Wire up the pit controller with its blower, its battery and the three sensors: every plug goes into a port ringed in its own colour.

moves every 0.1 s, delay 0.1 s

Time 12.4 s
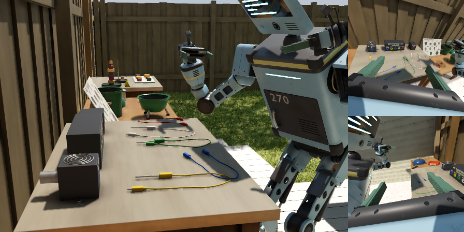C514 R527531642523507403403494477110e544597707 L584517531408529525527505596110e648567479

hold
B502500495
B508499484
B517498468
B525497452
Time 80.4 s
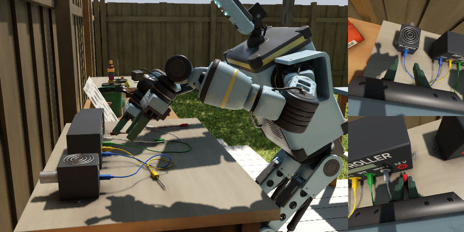C514 R442597566439578490484500599012e507561643 L468569473439578490484500599040e574551469

hold
hold
hold
hold
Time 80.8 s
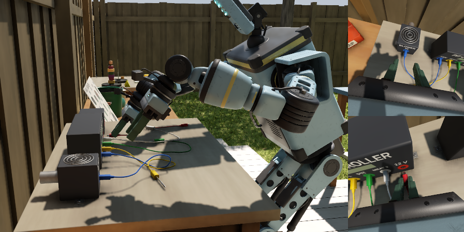C514 R442598565438578490484500599012e507562642 L468569473439578490484500599040e574551469

hold
R497499499
R495498498
R494498498
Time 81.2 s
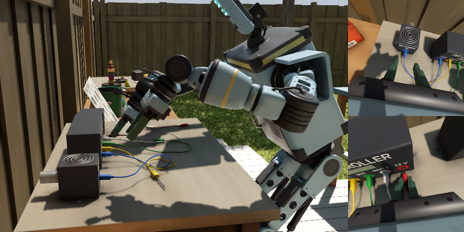C514 R441597565439578490484500599012e507562641 L468569473439578490484500599040e574551469

R494499499
R494499499
R494499499
R494500499
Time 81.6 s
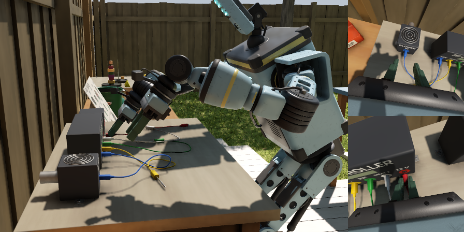C514 R438597564439578490484500599012e508560639 L468569473439578490484500599040e574551469

R493500499
R492500499
R495501499500500501500
hold
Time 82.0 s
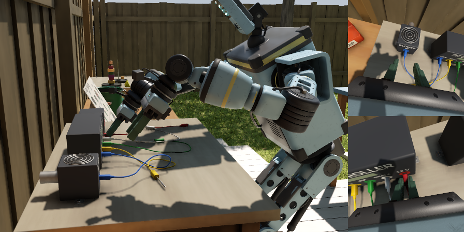C514 R437597564439579490484500599012e508559637 L468569473439578490484500599040e574551469

hold
R494501499
R491501499
R490501498e501492495
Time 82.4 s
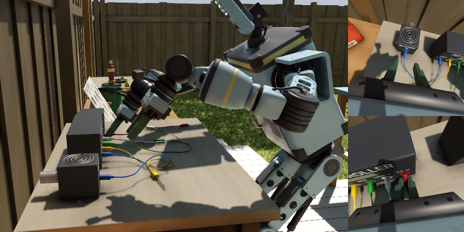C514 R437597564439579490484500599012e509559636 L468569473439578490484500599040e574551469

R490501498e500490495
R490501498e501494495
R489500498
R488500498
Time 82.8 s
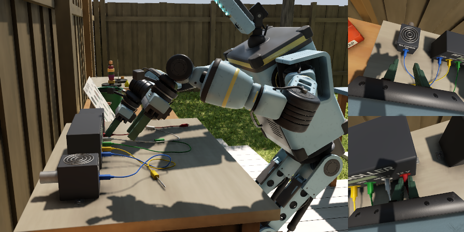C514 R436597564440580491484499599012e509556635 L469569474439578490484500599040e574550469

hold
hold
hold
R494500499
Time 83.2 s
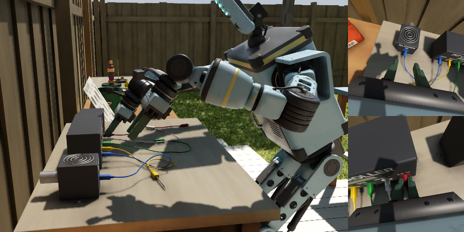C514 R436597564441580491484500599012e509556635 L469569474439578490484500599040e574550469

R498500500
R500500500
R502500500
hold
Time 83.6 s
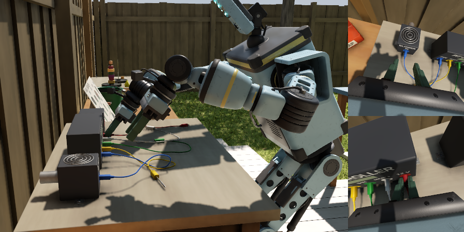C514 R436597564438578490484500599012e508557637 L468569473439578490484500599040e574550468

hold
R502499500500500500528
hold
hold
